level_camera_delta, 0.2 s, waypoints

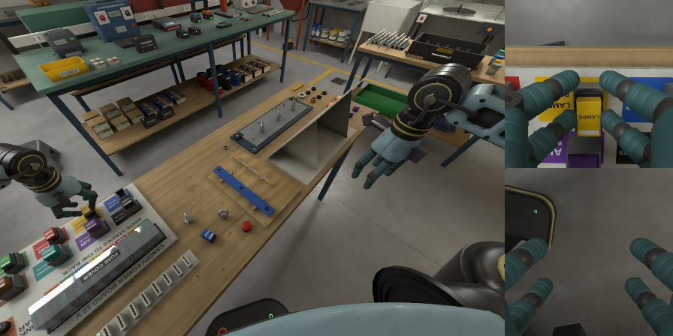R 305 380 299, 0 100 0, 87 0 50, 62, tips 19 -39 131, 19 39 131, -19 39 131, -19 -39 131. L -509 509 279, -12 99 10, 68 1 73, 14, tips 19 15 131, 19 -15 131, -19 -16 131, -19 16 131. Base. Head -16 50. Camera 1448, 0 77 64, 100 0 0

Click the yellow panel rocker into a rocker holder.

R500500500500500500501t500500500i500500500m500500499r500500499 L500518500t500501500i500500500m500511496r500490496
